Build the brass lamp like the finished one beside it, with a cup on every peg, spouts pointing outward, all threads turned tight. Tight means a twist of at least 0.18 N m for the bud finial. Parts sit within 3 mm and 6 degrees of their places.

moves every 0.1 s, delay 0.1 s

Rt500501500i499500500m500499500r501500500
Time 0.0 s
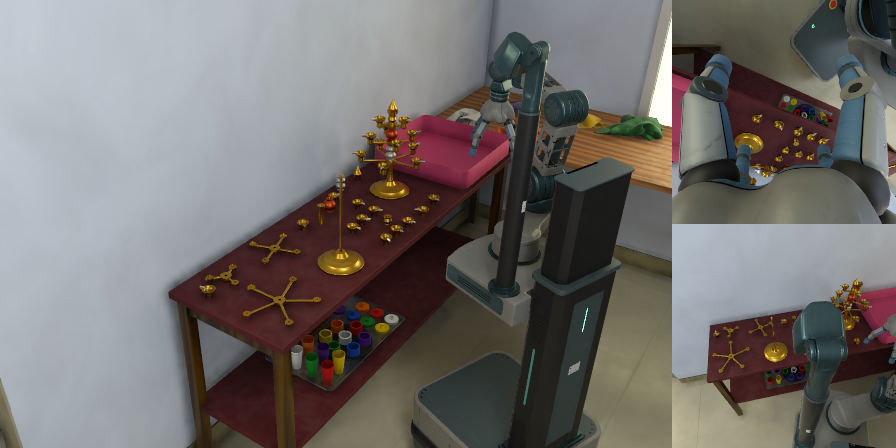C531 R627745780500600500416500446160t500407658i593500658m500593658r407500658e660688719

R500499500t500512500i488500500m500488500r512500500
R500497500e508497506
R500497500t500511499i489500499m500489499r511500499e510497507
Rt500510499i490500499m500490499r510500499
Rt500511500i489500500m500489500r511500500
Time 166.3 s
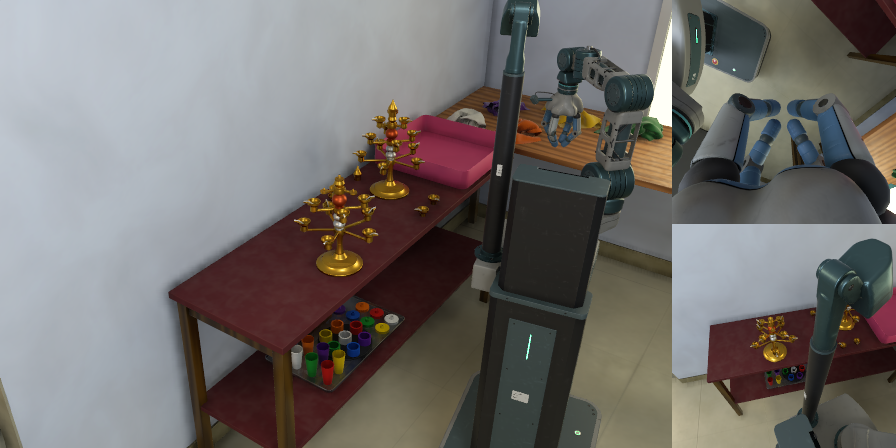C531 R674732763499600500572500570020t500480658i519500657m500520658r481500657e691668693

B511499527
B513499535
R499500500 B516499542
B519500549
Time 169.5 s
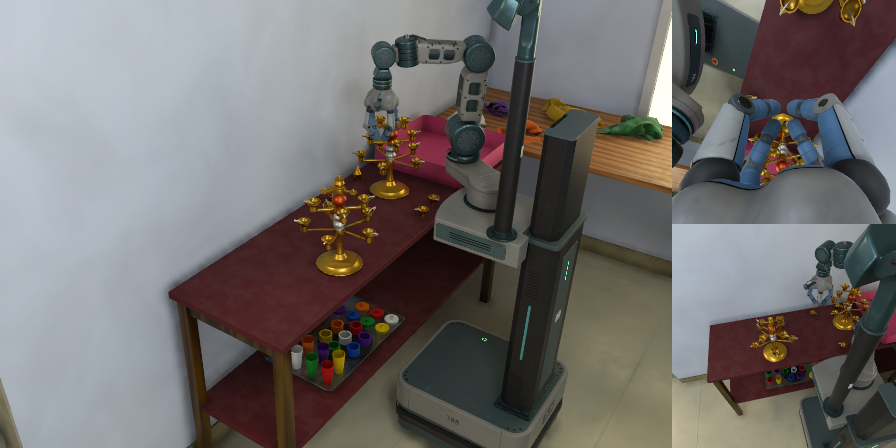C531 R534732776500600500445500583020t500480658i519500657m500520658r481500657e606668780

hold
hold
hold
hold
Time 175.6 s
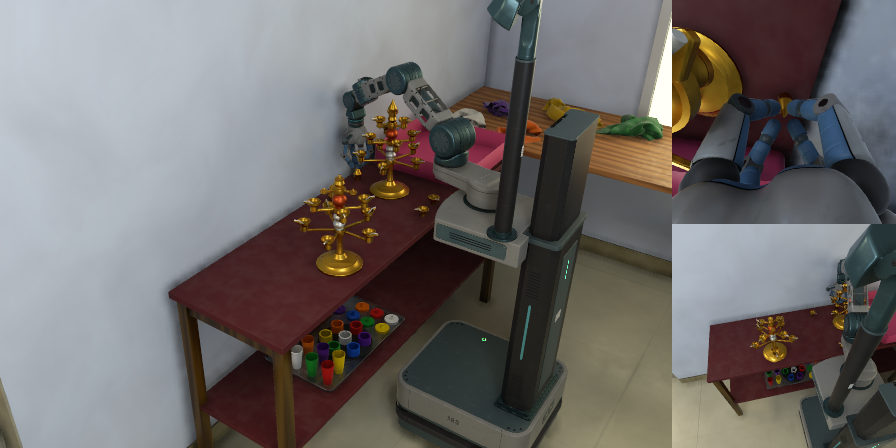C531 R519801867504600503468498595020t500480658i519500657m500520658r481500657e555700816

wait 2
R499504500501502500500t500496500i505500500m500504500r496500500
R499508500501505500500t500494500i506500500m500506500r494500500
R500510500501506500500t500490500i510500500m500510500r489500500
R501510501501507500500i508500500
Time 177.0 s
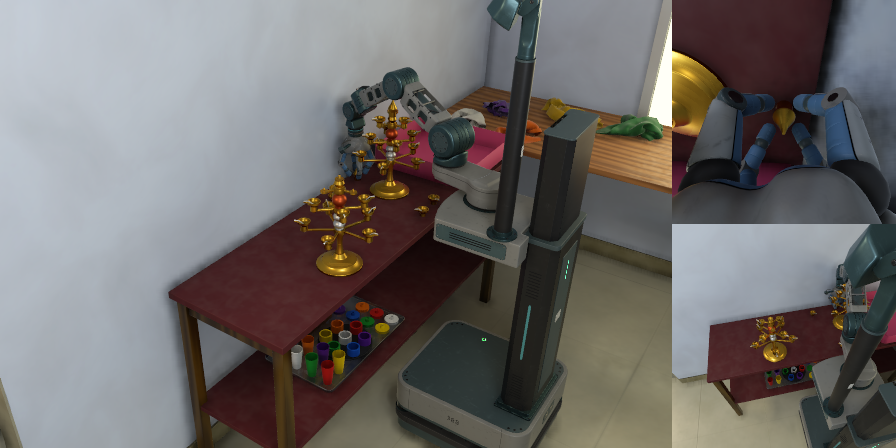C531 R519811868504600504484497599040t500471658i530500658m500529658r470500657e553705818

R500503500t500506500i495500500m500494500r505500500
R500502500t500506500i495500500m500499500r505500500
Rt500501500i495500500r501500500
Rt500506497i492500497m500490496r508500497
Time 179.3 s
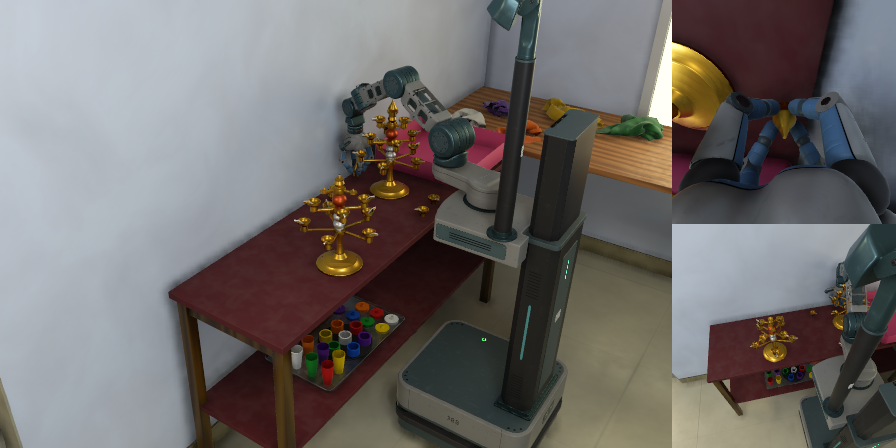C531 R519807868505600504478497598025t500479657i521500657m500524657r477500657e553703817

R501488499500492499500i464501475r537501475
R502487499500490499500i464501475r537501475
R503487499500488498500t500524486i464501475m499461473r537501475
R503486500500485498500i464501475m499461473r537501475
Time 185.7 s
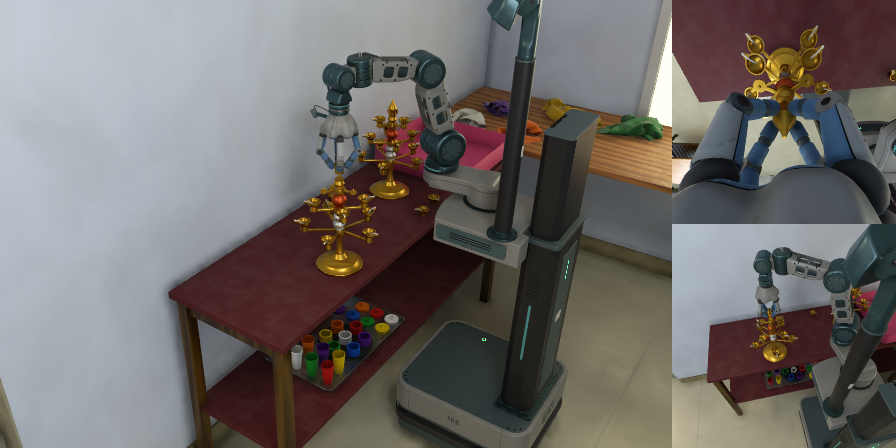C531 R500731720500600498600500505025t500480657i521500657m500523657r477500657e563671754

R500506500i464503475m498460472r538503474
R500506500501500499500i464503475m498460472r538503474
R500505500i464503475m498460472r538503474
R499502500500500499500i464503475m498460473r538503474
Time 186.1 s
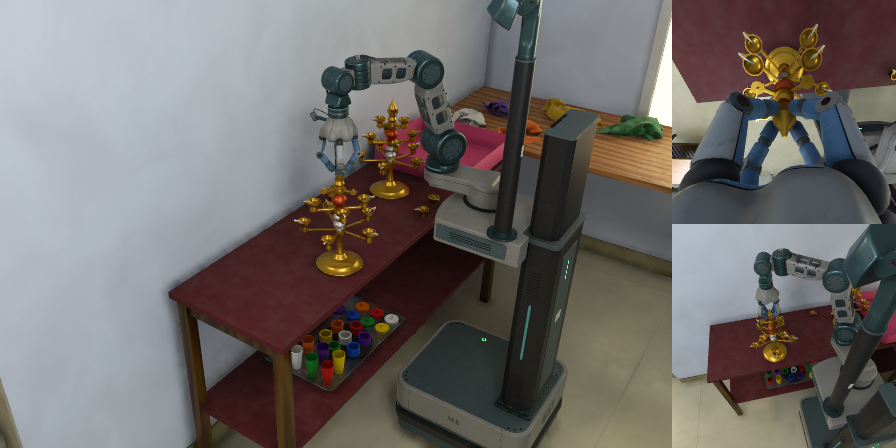C531 R500733720501600498600499505025t500480657i521500657m500523657r477500657e563671754

Ri464503475m498460473r538503474
Ri464503475m498460473r538503474
Ri464503475m498460472r538503474
R500499501500506500500i464503475m498460472r538503474
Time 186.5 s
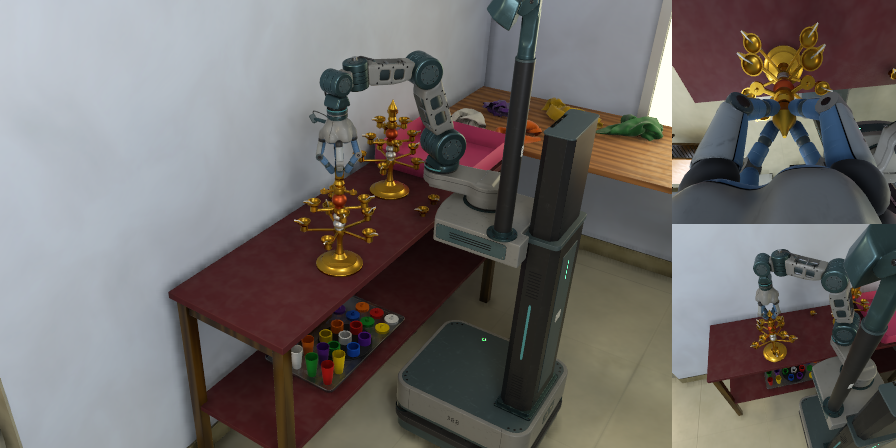C531 R500735720503600498600497505025t500479657i521500657m500523657r477500657e562672754

R499499502498521498500i464503475m498460472r538503474
R499500502497533497500i464503475m498461473r538503474
R500500502499539498500i464503475m498461473r537503474
R500500502500536499500i464503475m498461473r538503474
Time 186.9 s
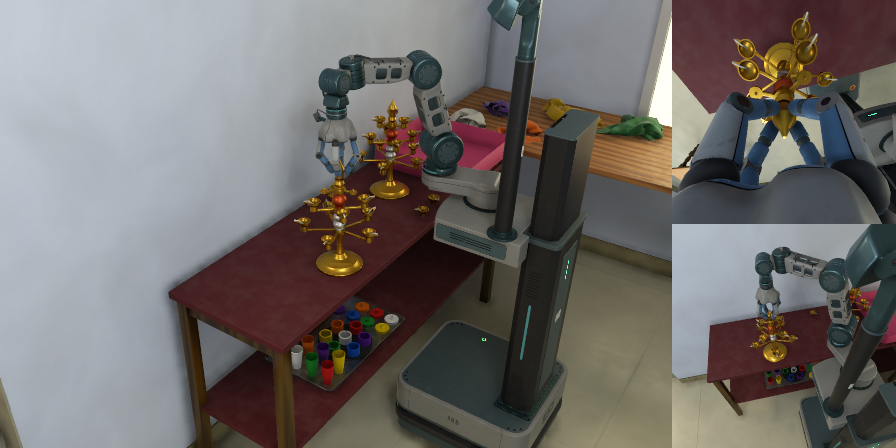C531 R500735720504600495598495479025t500480657i521500657m500523657r477500657e561670751

R500500501500522500500i464503475m498461473r538503474
Ri464503475m498461473r538503474
Ri464503475m498461473r538503474
Ri464503475m498461473r538503474
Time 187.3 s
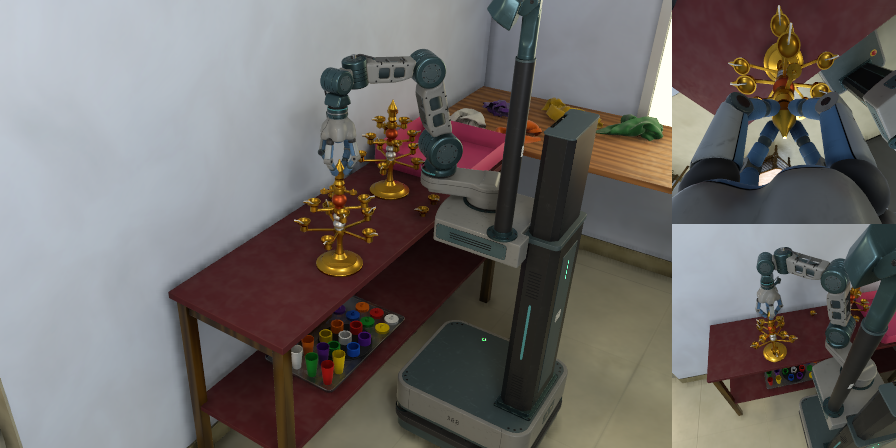C531 R500735720502600493585495448025t500480657i521500657m500523657r477500657e564670751

Ri464503475m498461473r538503474
Ri464503475m498461473r538503474
Rt499521489i464503475m498461473r538503474
Rt499521489i464503475m497461473r538503474
Rt499521489i464503475m497461473r538503474
Rt499521489i464503475m497461473r538503474
Rt499521489i464503475m497461473r538503474
Rt499521489i464503475m497461473r538503474
Rt500514493i475503485m498472484r526503485
Rt500503498i494501497m499493497r507501497
Rt500498500i502500500m500502500r498500500
Rt500497500i503500500m500503500r497500500
Rt500493500i506500500m500506500r494500500
Rt500490500i509500500m500508499r491500500
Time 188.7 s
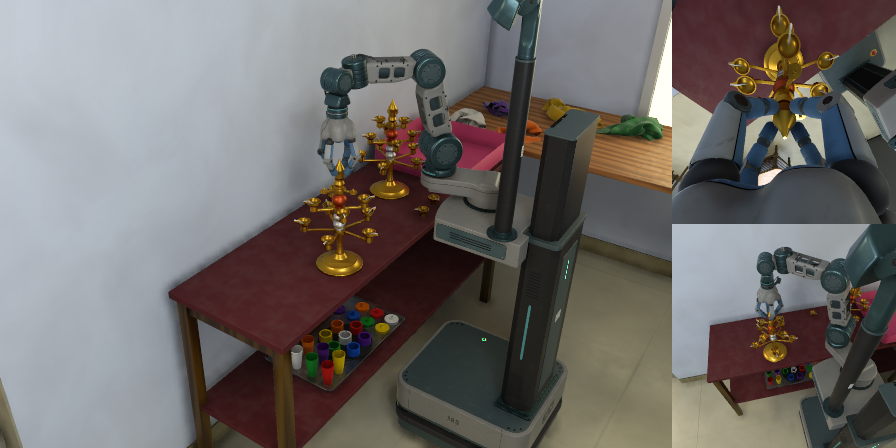C531 R500735721502600493585494448031t500477657i524500657m500527658r474500657e564670751

Rt500492500i507500500r493500500
Rt500496500m500502500r497500500
hold
hold
R500500500500497500500
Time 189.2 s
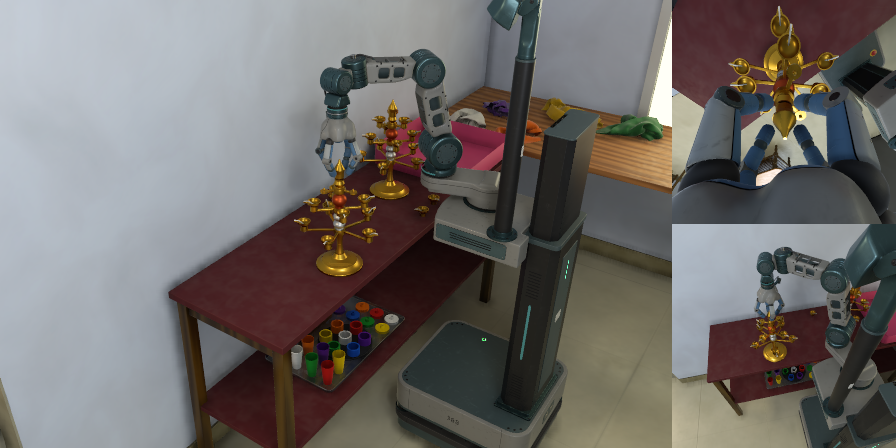C531 R500735721502600493585494448046t500468657i532500657m500533657r467500657e564670751

R501502500501489501500
R501503500502481502500
R501503500503478502500
R501503499503478502500t500504500i496500500m500495500r504500500
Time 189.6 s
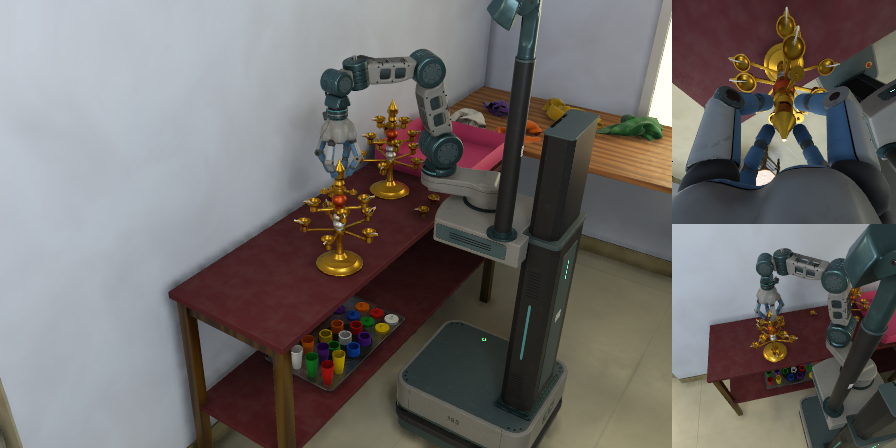C531 R500736721502600495592496461045t500468657i532500657m500532657r468500657e564670752

R501503498503478502500
R501502499503480502500i496500500m500495500r504500500
R500501500502488501500t500504500i496500500m500495500r504500500
Ri496500500m500495500r504500500
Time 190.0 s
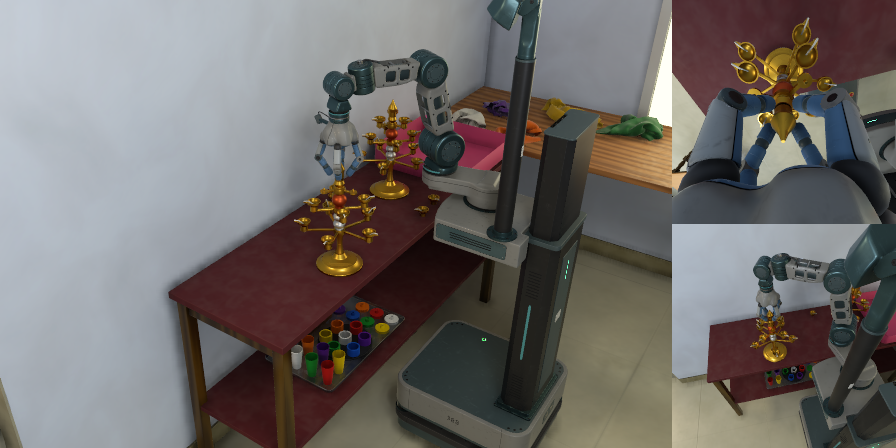C531 R500737720501600500600499492037t500472657i528500657m500528657r471500657e565670751

Rt500504500i496500500m500495500r504500500
R501500500500507500500t500504500i496500500m500495500r504500500
R501500499500527501500i496500500m500495500r504500500
R500500500500546501500t500504500i496500500m500495500r504500500
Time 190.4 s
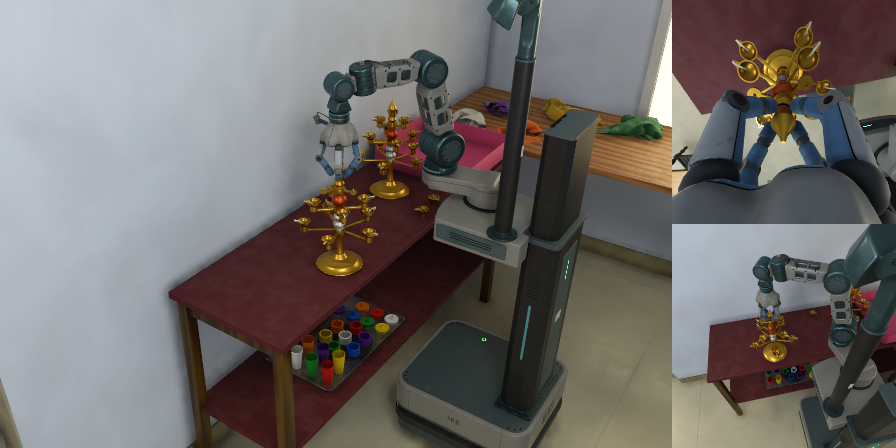C531 R500737720500600500600500492027t500476657i524500657m500522658r475500657e565670751

R499500500500554500500t500504500i496500500m500500499r504500500
R499501500500556500500t500499500i496500500m500500499r499500500
R500501500500556500500t500501499i498500499m500495498r502500499
R501500500500556500500t500504498i493500497m500488496r508500497
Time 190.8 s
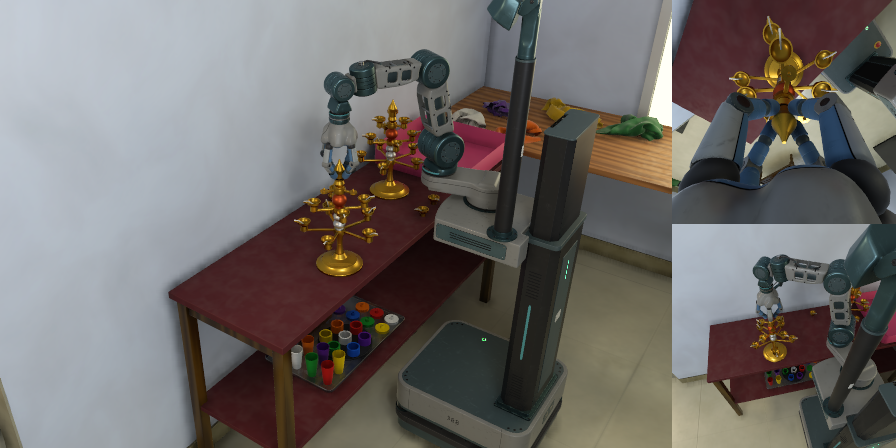C531 R500737720500600500576500435024t500479657i521500658m500522658r477500658e566669750

R500500500500556500500t500508497i487500494m500483493r514500494e503498492
R499500500500556500500t500509496i485500493m500482492r516500493
R499500501500556500500m500482491
R499499501500556500500i486500493
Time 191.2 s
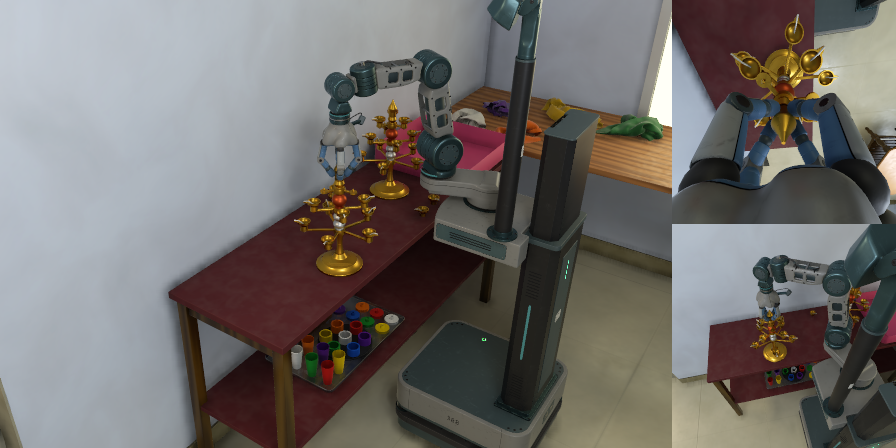C531 R500737720500600500493500400022t500480657i520500657m500520658r479500657e567669747

R499499501500556500500
R499500501500556500500
R499499501500556500500
R500499501500556500500
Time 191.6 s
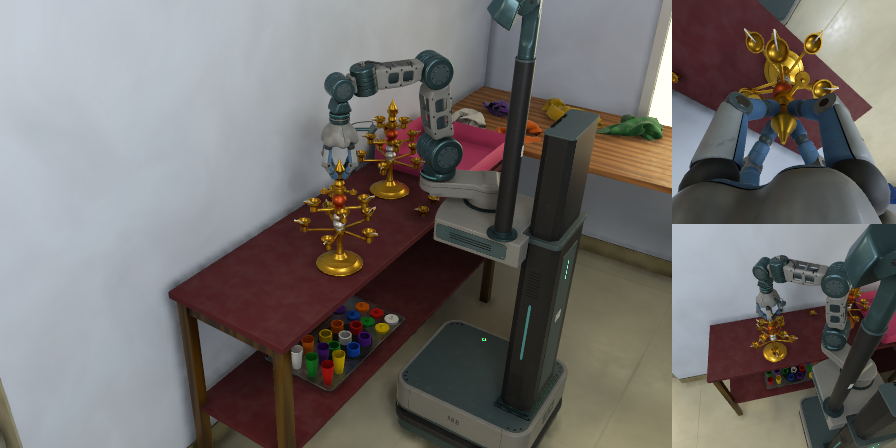C531 R500738720500600500422500437021t500480656i520500657m500520658r479500657e568668744

R500500502500556500500
R500499502500556500500
R500499502500556500500
R500500502500556500500
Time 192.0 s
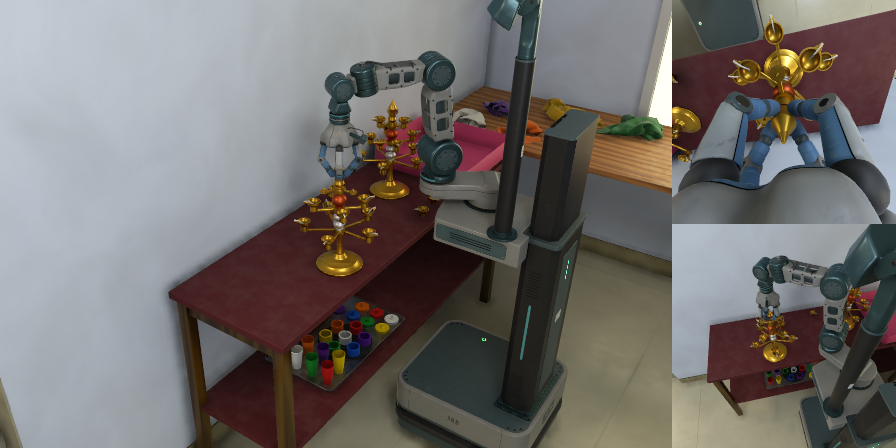C531 R500738720500600500401500514021t500480656i520500657m500520658r479500657e569668741

R500500502500557500500
R500499502500557500500
R501499501500556500500
R501500501500556500500
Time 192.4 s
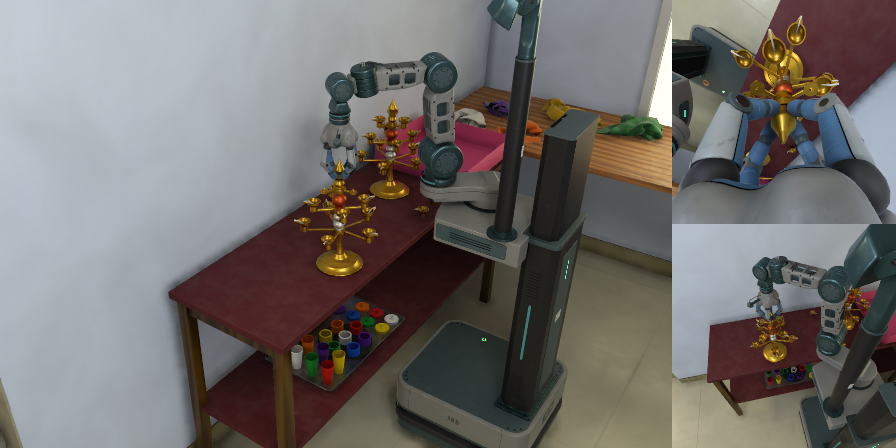C531 R500738720500600500435500576021t500480656i520500657m500520658r479500657e570668737

R501500501500556499500
R501499501500556499500
R501499501500556500500
R501500501501556500500
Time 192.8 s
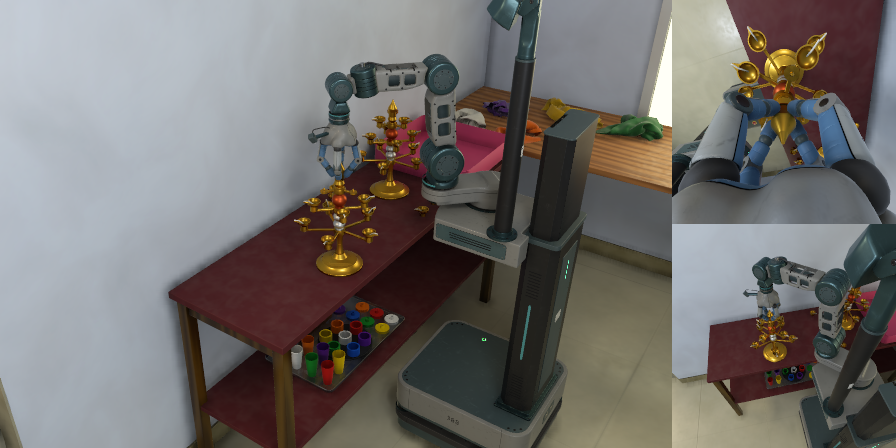C531 R500738720500600500521500598021t500480656i519500657m500520658r479500657e571668733

R501500501501556500500
R501499501500549500500
R501499500500528500500
R500500500500509500500
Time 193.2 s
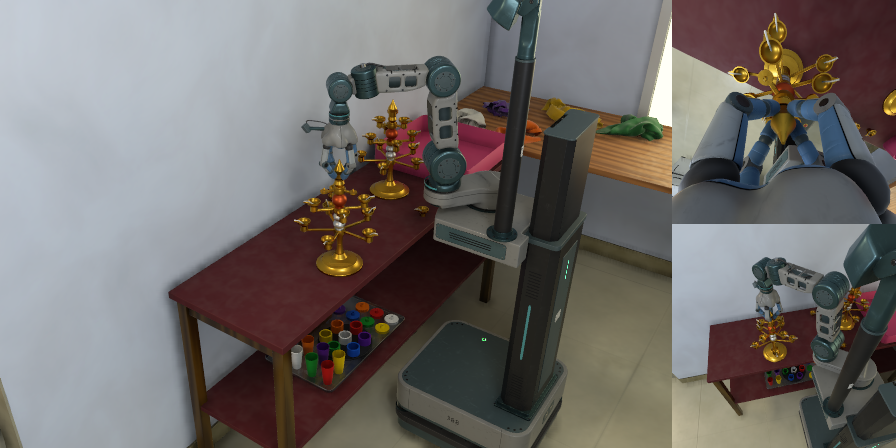C531 R500738720500600500580500560021t500480656i519500657m500520658r479500657e572668728

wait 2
Rt500506498i492500496m500489495r510500496
R501499500t500501499i498500499m500497499r502500499
Rt500498500i502500500m500502500r498500500
Rt500496500i503500500m500504500r496500500
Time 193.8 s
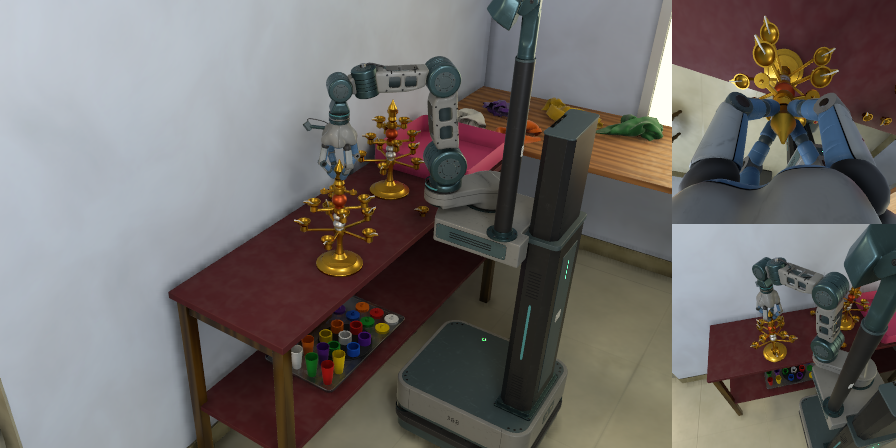C531 R500738720500600500588500547022t500479657i520500657m500521658r478500658e572668728

Rt500494500i508500500m500509500r494500500
R500499500t500489501i511500500m500511500r491500500
Rt500493501i509500500m500508500r493500500
Ri505500500
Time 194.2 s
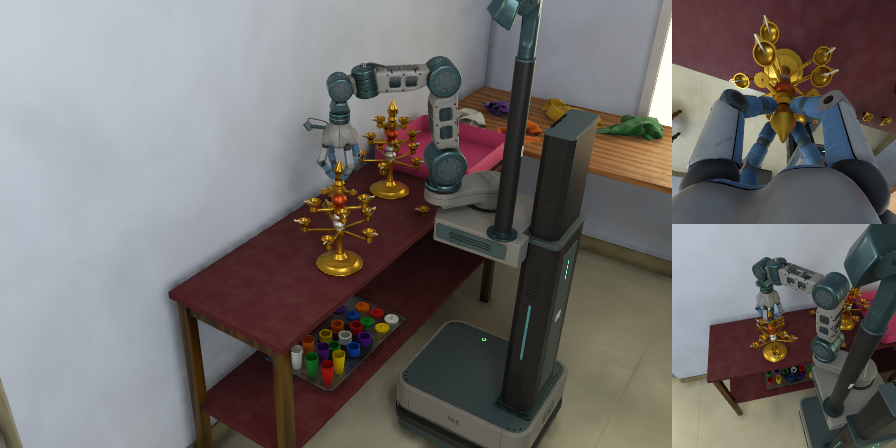C531 R500737720500600500588500547037t500472657i527500657m500528658r472500658e572668728

hold
hold
R500500500500493500500
R500500500500472500500
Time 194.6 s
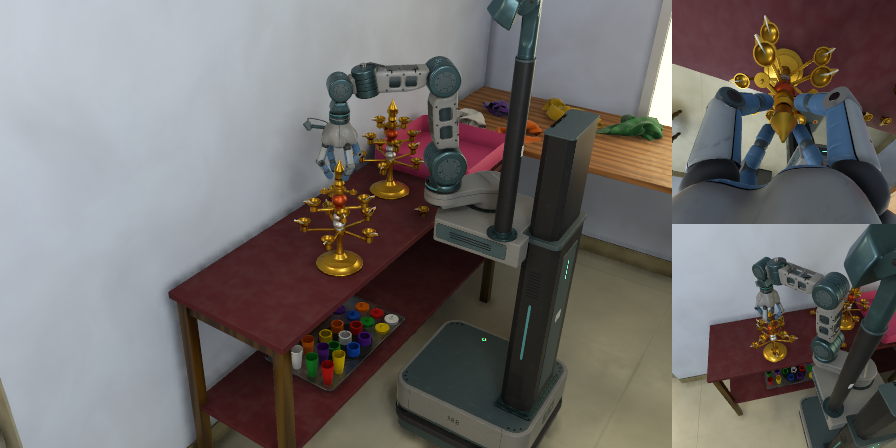C531 R500737720500600500588500547045t500468658i532500657m500532658r468500658e572668728

R500500501500453500500
R500500501500445500500
R500500500500443500500
R500500500500442500500
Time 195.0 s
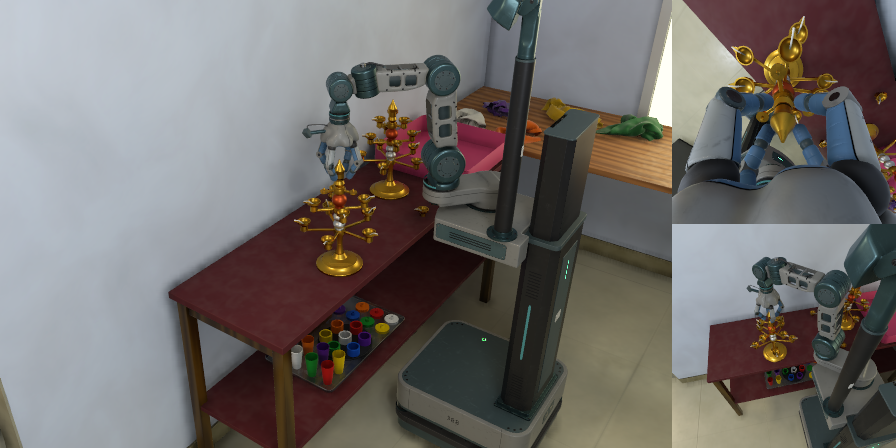C531 R500737720500600500539500592045t500468658i532500657m500532658r468500658e571668731

R500500500500442500500
R500500501500443500500
R500500500500443500500
R501500500500443499500
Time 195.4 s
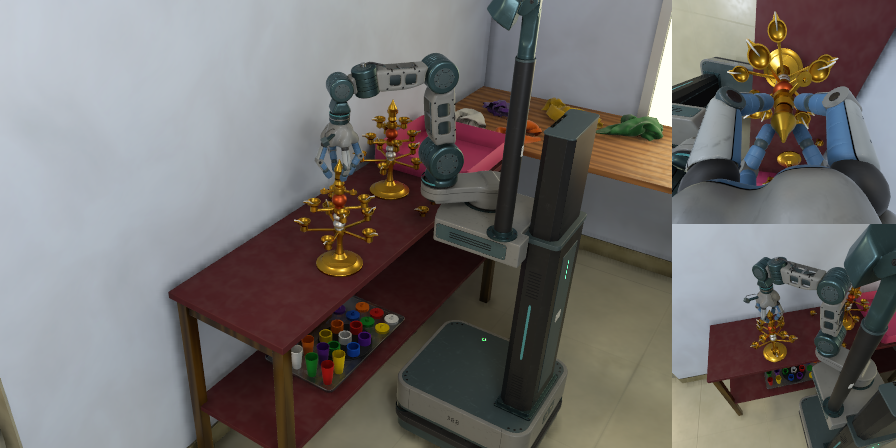C531 R500737720500600501457499590045t500468658i532500657m500532658r468500658e571668735

R500500500500443499500
R500500500499443500500
R500500501499443500500
R500500501500443500500
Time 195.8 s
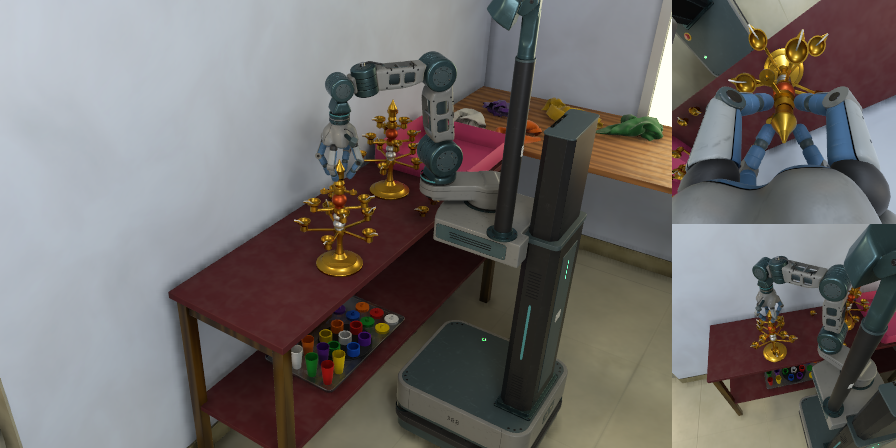C531 R500738720500600500404500528045t500468658i532500657m500532658r468500658e570668740

R500500500500443500500
R500500500500443500500
R500499500500443500500
R500500500500443500500
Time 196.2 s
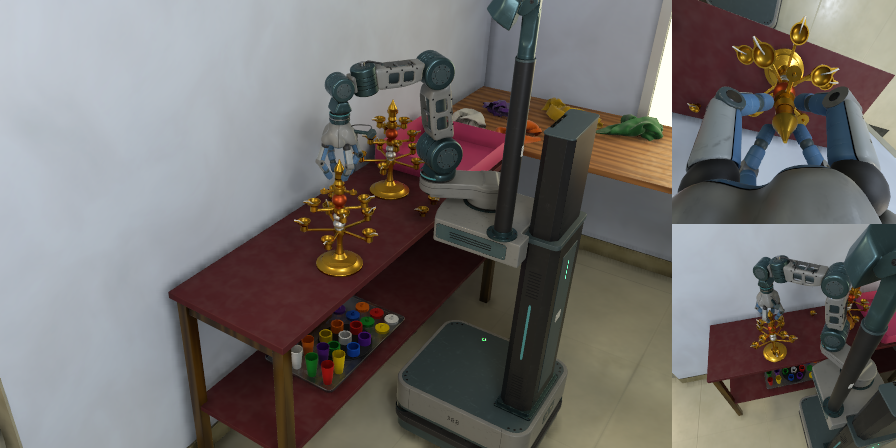C531 R500737720500600500415500447045t500468658i532500657m500532658r468500658e569668744

R500500500500443500500
R500500500500442500500
R500500500500442500500t500506500i495500500m500494500r505500500
R500500500500443500500
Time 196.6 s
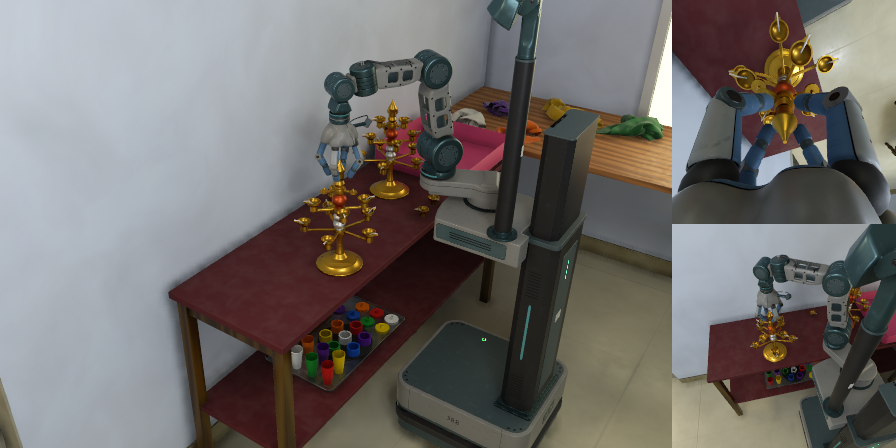C531 R500737720500600500484500401045t500468658i532500657m500532658r468500658e567669747

R500500500500443500500t500506500m500494500r505500500
R501500500500443500500t500506500i495500500m500494500r505500500
R501500500500443500500t500506500i495500500m500494500r505500500
R500499500500443500500t500506500i495500500m500494500r505500500
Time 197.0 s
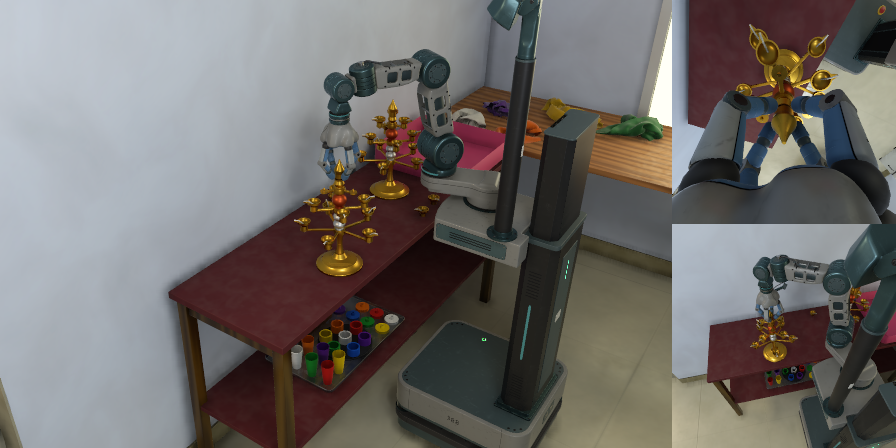C531 R500738720500600500563500422029t500476658i526500657m500525658r474500658e566669749

R500499501500443500500t500506500i495500500m500494500r505500500
R500500500500443500500t500501499i495500500m500498499r505500500
R500500500500456500500t500500499i495500500r501500500
R501500500500498500500t500504499i499500500m500495498r503500499
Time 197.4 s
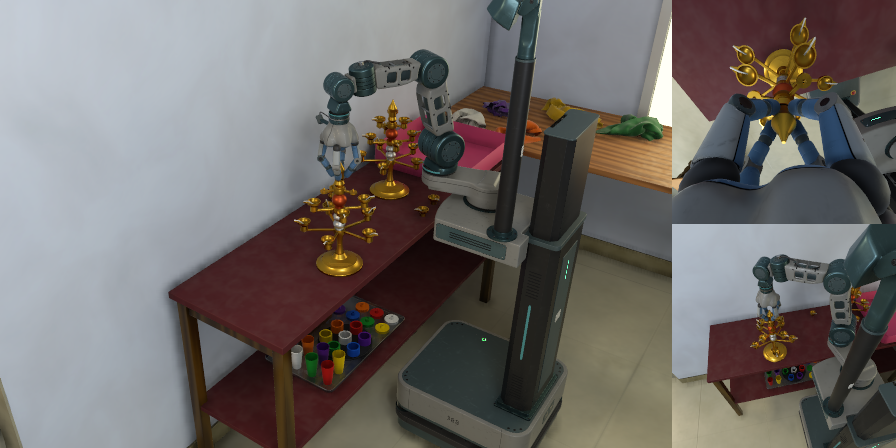C531 R500737720500600500600500492024t500479658i521500658m500522659r478500658e565670751

R500500500500537501500t500509497i494500497m500489496r509500496
R500500500500555501500t500512495i488500493m500484493r515500493
R500500500500558500500t500513494i485500492m500482492r517500492
R500499500500558500500
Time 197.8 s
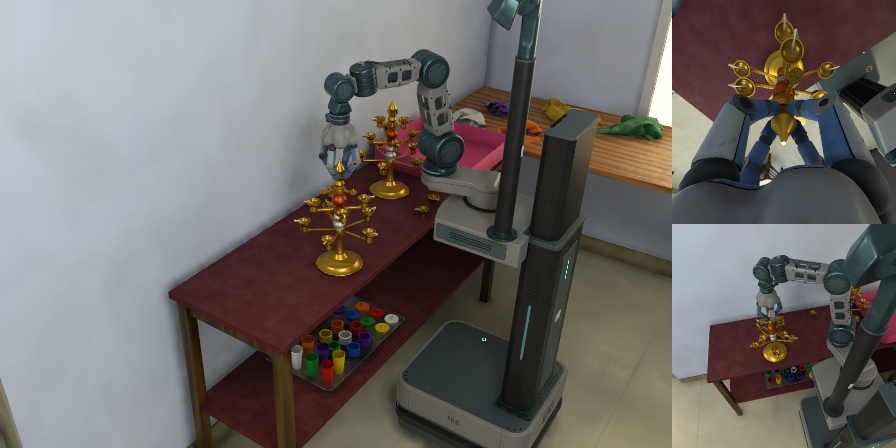C531 R500738720500600500584500445020t500481658i519500657m500520658r479500658e566670750

R500499500500558500500
R500499500500557500500
R500499500500557500500
R500499500500558500500
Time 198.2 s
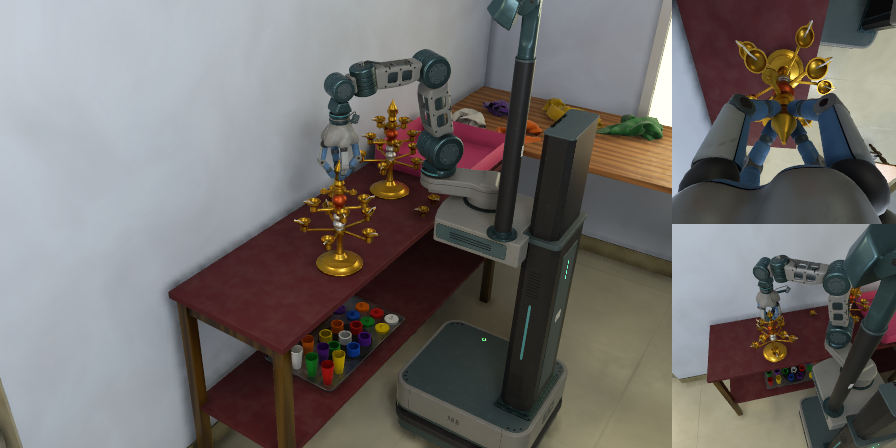C531 R500738720500600500515500401020t500481658i519500657m500520658r480500658e567669748

R500499501500558500500
R499499501500557500500
R499499501500557500500
R499499501500558500500
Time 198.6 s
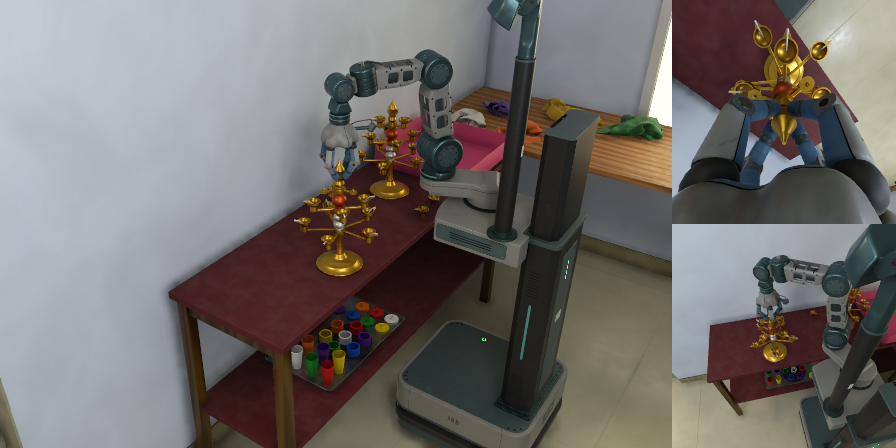C531 R500738720500600500436500423020t500481658i519500657m500520658r480500658e568669746

R500499501500558500500
R500499501500558500500
R500499501500557500500
R500499501500557500500
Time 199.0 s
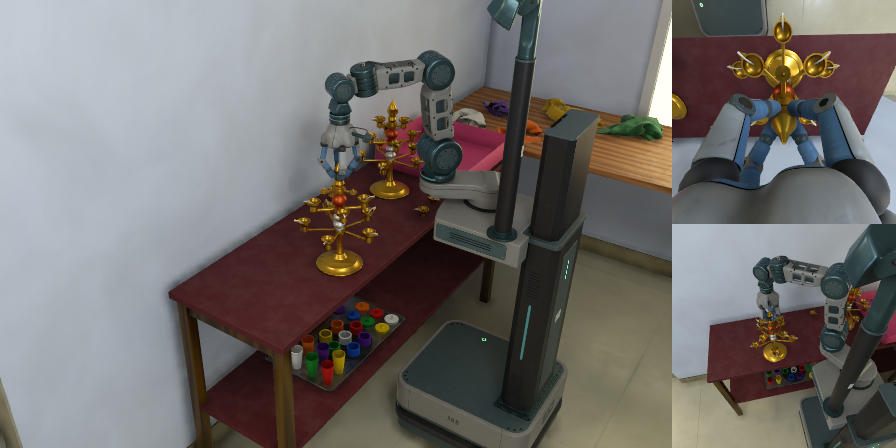C531 R500738720500600500401500487020t500481658i519500657m500520658r480500658e569668743

R500499502500558500500
R500499502500558500500
R500499502500558500500
R500499502500557499500
